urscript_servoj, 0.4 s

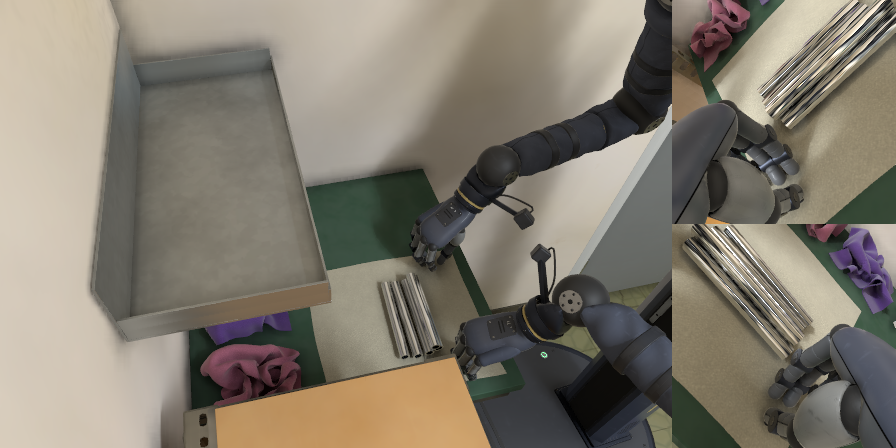R joints -24 12 -4 114 11 -53 -2, 365 -214 16, 0 0 -100, 98 19 0, 7, tips 15 36 124, 21 58 125, 4 59 125, -13 58 121, -28 60 109. L joints 23 20 -78 101 -7 -69 68, 382 -17 15, 0 0 -100, -97 26 0, 6, tips 15 -36 124, 21 -58 125, 4 -57 125, -12 -58 122, -28 -60 109. Torso joints 916. Camera 713 286 818, -18 -62 -76, -96 28 -1
servoj([-0.4109, 0.2142, -0.0769, 1.9964, 0.1893, -0.9186, -0.0406]) # right
rq_move(237) # right
set_thumb([0.015, 0.036, 0.124]) # right
set_index([0.021, 0.058, 0.125]) # right
set_middle([0.004, 0.059, 0.125]) # right
set_ring([-0.013, 0.058, 0.121]) # right
set_little([-0.028, 0.060, 0.109]) # right
servoj([0.4011, 0.3528, -1.3555, 1.7561, -0.1251, -1.2111, 1.1784]) # left
rq_move(238) # left
set_thumb([0.015, -0.036, 0.124]) # left
set_index([0.021, -0.058, 0.125]) # left
set_middle([0.004, -0.057, 0.125]) # left
set_ring([-0.012, -0.058, 0.122]) # left
set_little([-0.028, -0.060, 0.109]) # left
set_torso([0.916])

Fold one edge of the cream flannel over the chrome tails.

servoj([-0.4012, 0.2131, -0.0784, 1.9926, 0.1889, -0.9247, -0.0400]) # right
rq_move(255) # right
set_thumb([0.015, 0.040, 0.124]) # right
set_index([0.021, 0.054, 0.125]) # right
set_middle([0.004, 0.054, 0.125]) # right
set_ring([-0.013, 0.051, 0.121]) # right
set_little([-0.028, 0.053, 0.109]) # right
servoj([0.4044, 0.3483, -1.3534, 1.7369, -0.1223, -1.1966, 1.1772]) # left
rq_move(255) # left
set_thumb([0.020, -0.071, 0.108]) # left
set_index([0.020, -0.042, 0.118]) # left
set_middle([0.004, -0.049, 0.121]) # left
set_ring([-0.012, -0.053, 0.122]) # left
set_little([-0.027, -0.056, 0.109]) # left
